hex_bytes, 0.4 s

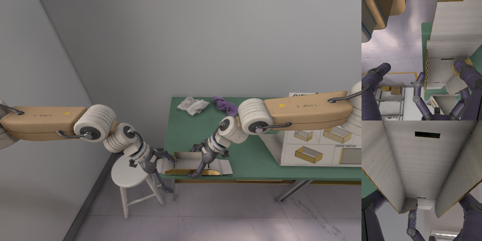R 41 447 286, -50 86 6, -2 6 -100, 76, tips 0 -47 147, 0 45 147. L -36 441 242, 57 82 0, 1 0 100, 101, tips 0 60 146, 0 -58 146. Base. Camera 465, 0 61 79, 100 0 0

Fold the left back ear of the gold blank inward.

8077FD7FE8008008008DD8008797F48007507E876284787380080080037A8007F47FF800800800800800800
